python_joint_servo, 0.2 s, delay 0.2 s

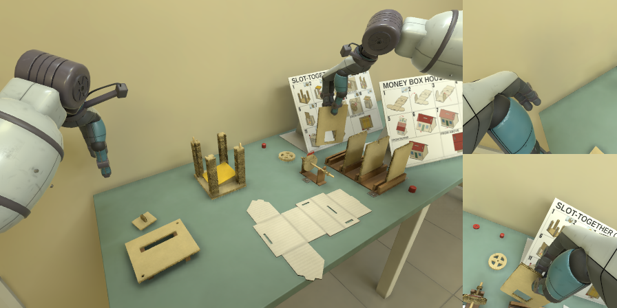R joints 129 59 -81 101 71 -76 49, 825 -318 208, -6 6 -100, 99 -9 -6, 1, tips 22 48 153, 30 69 155, 6 69 154. L joints 102 54 -43 98 54 -89 38, 845 378 201, 0 0 -100, -99 -14 0, 98, tips 21 1 153, 30 -117 155, 6 -117 155. Torso joints 281. Base. Camera 209 264 517, 81 -30 -51, -37 -93 -6
right.servo_j([2.249, 1.032, -1.407, 1.757, 1.236, -1.334, 0.856])
right.gripper.move(0.001)
right.move_thumb(0.022, 0.048, 0.153)
right.move_index(0.030, 0.069, 0.155)
right.move_middle(0.006, 0.069, 0.154)
left.servo_j([1.775, 0.937, -0.757, 1.709, 0.938, -1.554, 0.660])
left.gripper.move(0.098)
left.move_thumb(0.021, 0.001, 0.153)
left.move_index(0.030, -0.117, 0.155)
left.move_middle(0.006, -0.117, 0.155)
torso.move(0.281)
base.move(0.000, 0.000, 0.000)

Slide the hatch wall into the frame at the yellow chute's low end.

right.servo_j([2.320, 0.835, -1.422, 1.685, 1.226, -1.560, 1.240])
right.gripper.move(0.000)
right.move_thumb(0.023, 0.062, 0.148)
right.move_index(0.029, 0.060, 0.152)
right.move_middle(0.006, 0.063, 0.152)
left.servo_j([1.778, 0.937, -0.756, 1.708, 0.939, -1.556, 0.658])
torso.move(0.279)
